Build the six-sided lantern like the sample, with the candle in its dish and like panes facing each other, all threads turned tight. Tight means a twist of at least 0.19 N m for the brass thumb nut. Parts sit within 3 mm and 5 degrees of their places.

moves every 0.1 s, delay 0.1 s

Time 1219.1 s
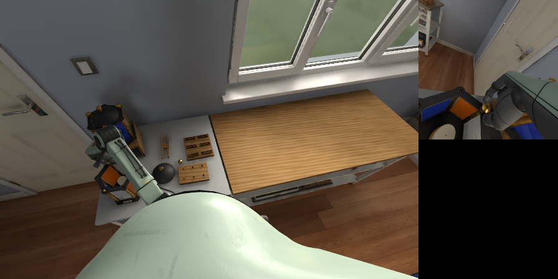C555 R378682347500600500405500530011t511535649i528578650m508553585r487550575e464649282

Rt507503500i494501500
Rt502506500i497496500
hold
Rt500500499i500494500
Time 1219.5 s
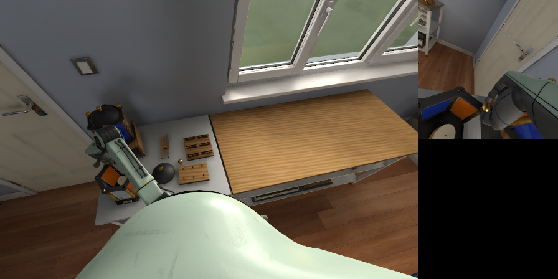C555 R378681347500600500405500530010t519536649i521578650m508552590r487549580e464649282

Rt500502499i500498499
Rt500506499i501495499m500500499r500500499
Rt501510498i501492498m500499496r500500496
hold
Rm500500496r500500496
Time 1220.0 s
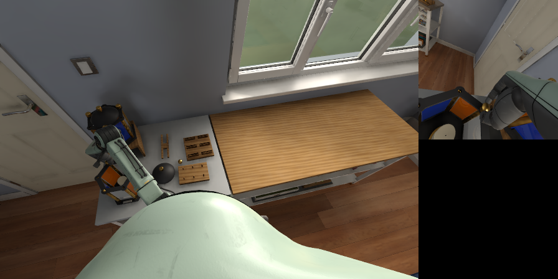C555 R378681347500600500405500530008t520537649i521576650m508552588r487549577e464649282

Rm500500496r500500497
R500500500m500500496r500500497
Rm500500496r500501497
hold
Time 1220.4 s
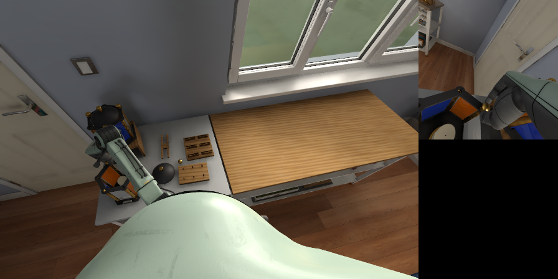C555 R378682347500600500405500530008t520537649i521576650m508552583r487549573e464649282

Rm500500496r500501497
hold
Rm500500496r500501497
hold
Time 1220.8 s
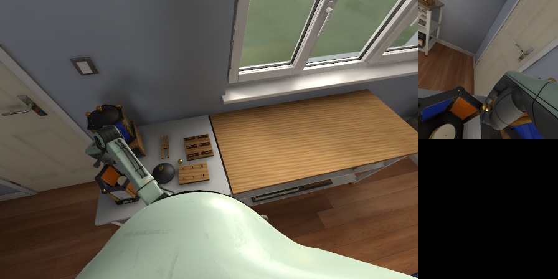C555 R378682347500600500405500530008t520537649i521576650m508552579r487550570e464649282

hold
Rm500502499r500501499
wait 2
Rt501506499i501494499m500499501r500499501
Rt500497500i500503500m500499503r500499502
Rt499495500i501505500m500499504r500499503
Rt494497500i505503500r500500503
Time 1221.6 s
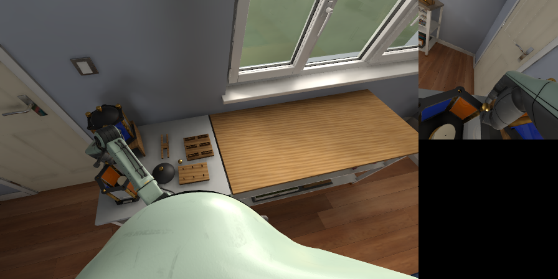C555 R378681347500600500405500530011t520535649i521578650m508553578r487551569e464649282

Rt488501500i512499500m500500503r500500503
Rt484506500i515494500
Rt487508500i513492500m500500502r500499502
Rt495509500i505492500m500500502
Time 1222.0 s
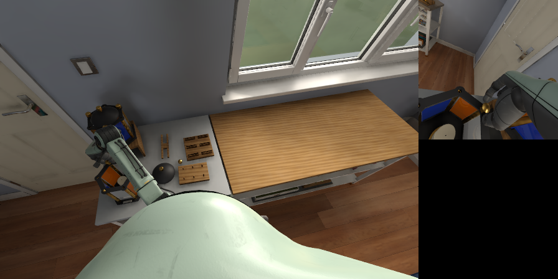C555 R378682347500600500405500530011t508535649i532578651m508553581r487551572e464649282

Rt503510499i498491498r500500502
Rt508510499i494490498
Rt509506500i495493498m500500501r500500501
Ri496495499
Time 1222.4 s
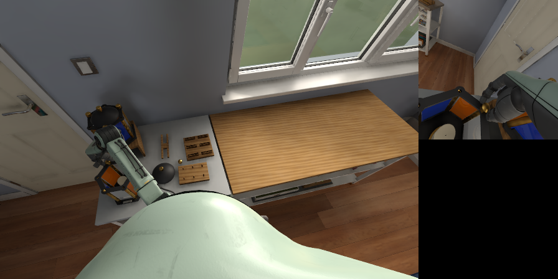C555 R378682347500600500405500530000t504544649i536569650m508553583r487550574e464649282

Rt508504499i495496498
Rt509504499i494496498m500500501
Rt511504498i494496497r500500501
Rt511505498i494495497
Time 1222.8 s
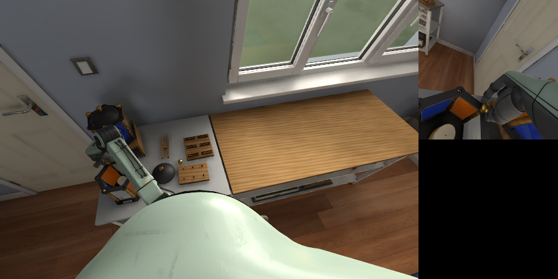C555 R378682347500600500405500530002t508541649i531572651m508553584r487550575e464649282

Rt511506498i494495498
Rt511507498i494494498
Ri495493498
Rt505499500i497501500
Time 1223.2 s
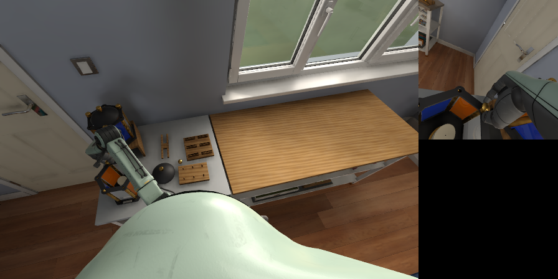C555 R378682347500600500405500530007t515538649i524575650m508553584r487550576e464649282

Rt503497500i499504500
Rt502496500i500505500
Rt498497500i503503500
Rt490500500i508500500
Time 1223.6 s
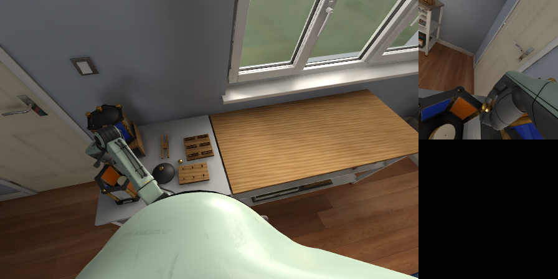C555 R378682347500600500405500530012t520534649i521579650m508553584r487550576e464649282

Rt485505500i514495500
Rt484509500i514492500
Rt491509499i508492499
Rt500509499i501492499
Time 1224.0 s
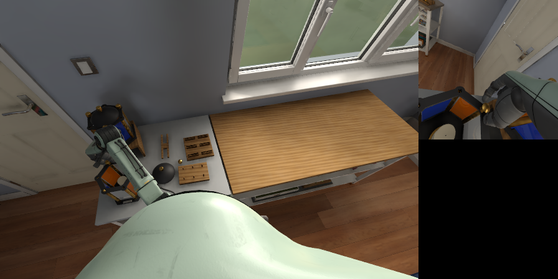C555 R378682347500600500405500530009t505537650i535576651m508553584r487550576e464649282

Rt507510499i496491498
Rt508509499i494491498
Rt508505500i496495499
Rt508504500i496495499
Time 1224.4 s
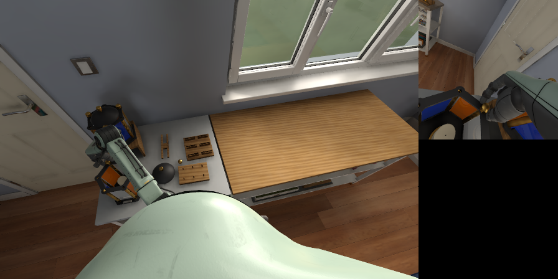C555 R378682347500600500405500530000t504545649i535569650m508553584r487550576e464649282

Rt509503499i495496498
Rt511503499i494496498
Rt511504498i493496497
Rt512505498i493495497
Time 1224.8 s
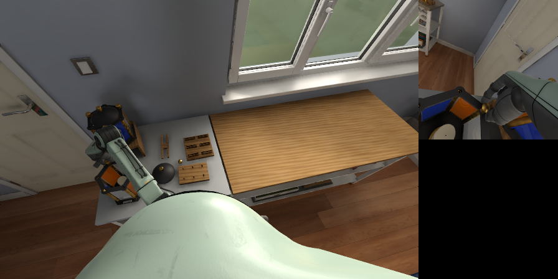C555 R378682347500600500405500530002t507541649i531572651m508553584r487550576e464649282

Rt511507498i494494498
Rt510508498i495493498
Rt508509498
Rt504498500i498502500
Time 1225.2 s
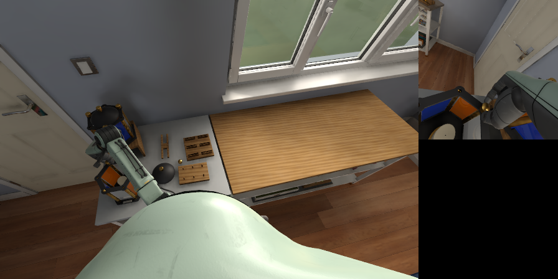C555 R378682347500600500405500530008t516537649i523575651m508553584r487550576e464649282

Rt502495500i500505500
Rt499496500i501505500
Rt493498500i506502500
Rt487503500i512497500
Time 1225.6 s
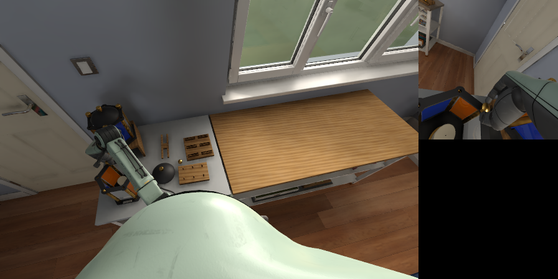C555 R378682347500600500405500530014t519533649i521579650m508553584r487550576e464649282

Rt485507500i515493500
Rt489509499i511492499
Rt496509499i503492499
Rt504510499i497491498
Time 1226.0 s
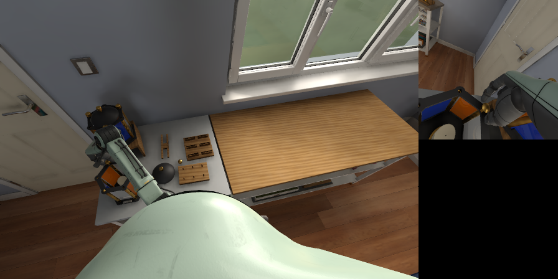C555 R378682347500600500405500530006t503538649i537574650m508553584r487550576e464649282

Rt507510499i494490498
Rt508506500i496494499
Rt508504500i496495499
Rt509504499i496496498
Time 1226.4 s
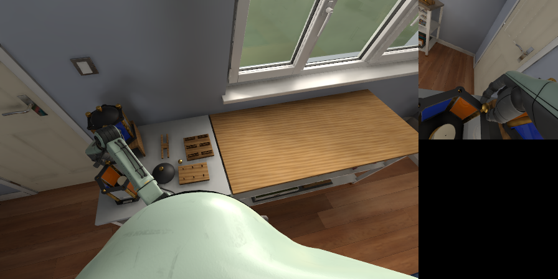C555 R378682347500600500405500530000t504544649i535569650m508553584r487550576e464649282

Rt510504499i495496498
Rt511504499i494496498
Rt511505499i493495498
Rt512506498i493495498
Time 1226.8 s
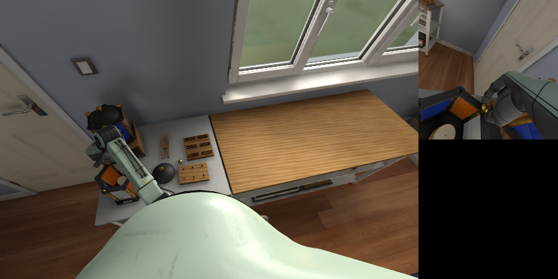C555 R378682347500600500405500530004t509540649i530573651m508553584r487550576e464649282

Rt511507498i494493498
Rt509508497
Rt504499500i497502500
Rt502496500i499504500
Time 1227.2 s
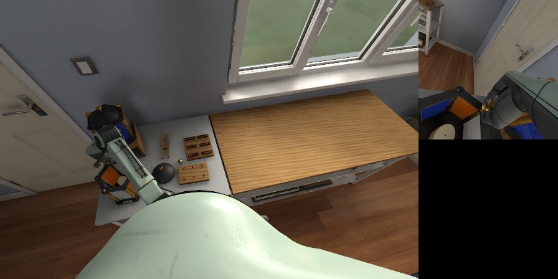C555 R378682347500600500405500530008t518537649i522576651m508553584r487550576e464649282

Rt501496500i500505500
Rt496497499i504503499
Rt489501500i510499500
Rt485506500i515495500
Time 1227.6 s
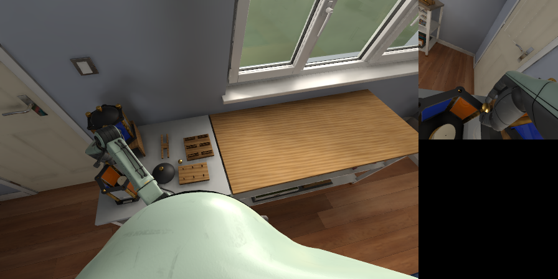C555 R378682347500600500405500530014t518533649i522580651m508553584r487550576e464649282

Rt486509500i513492500
Rt493509499i506492499
Rt501509500i499491499
Rt507510499i495490498
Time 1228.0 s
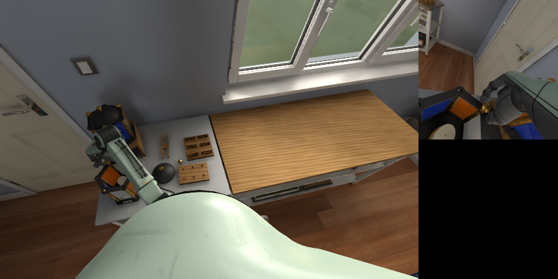C555 R378682347500600500405500530003t502540649i538573650m508553584r487550576e464649282

Rt509506500i495493499
hold
Rt508504499i496496498
Rt509504499i495496498
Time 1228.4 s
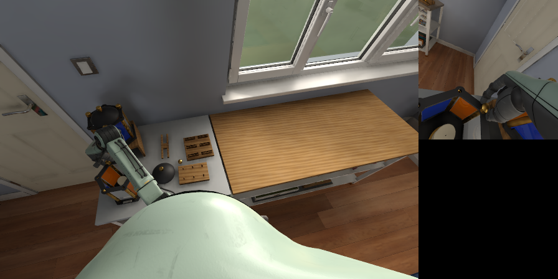C555 R378682347500600500405500530000t505543649i534569651m508553584r487550576e464649282

Rt510504499i494496498
Rt511504499i493496498
Rt512506498i493495497
Rt512507498i494494498
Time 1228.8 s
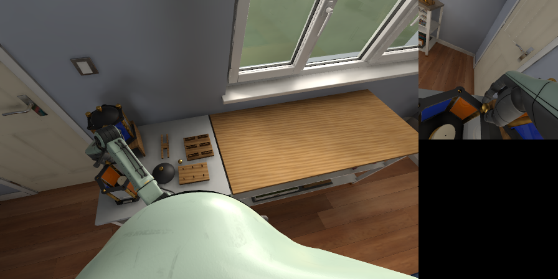C555 R378682347500600500405500530004t509540649i529573651m508553584r487550576e464649282

Rt511508498i496493498
Rt506499500i497501500
Rt505497500i498503500
Rt503495500i499505500
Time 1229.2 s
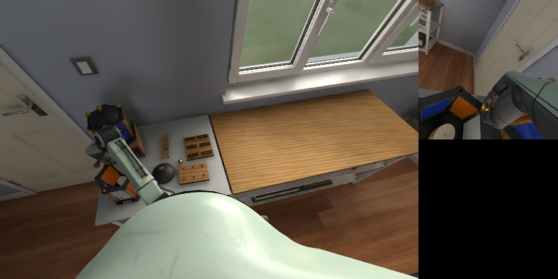C555 R378682347500600500405500530008t516537649i522576651m508553584r487550576e464649282

Rt499497499i502504499
Rt492499500i508501500
Rt486504500i513496500
Rt485508500i515492500
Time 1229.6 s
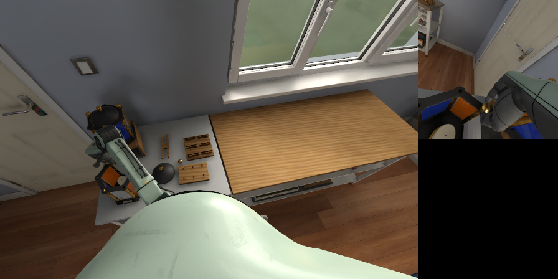C555 R378682347500600500405500530014t514533649i526580651m508553584r487550576e464649282

Rt490509500i509492500
Rt498509499i502492499
Rt506510499i496491498
Rt508510499i494490498
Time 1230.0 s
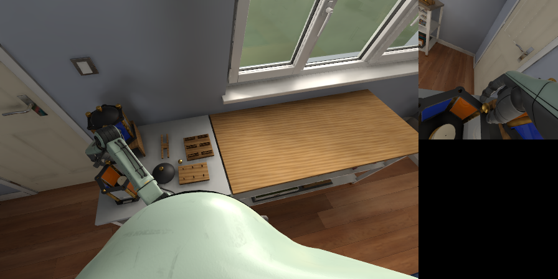C555 R378682347500600500405500530001t502542649i538571651m508553584r487550576e464649282

Rt508505500i496494499
Rt508504500i496495499
Rt509504500i495496498
Rt510503499i494496497
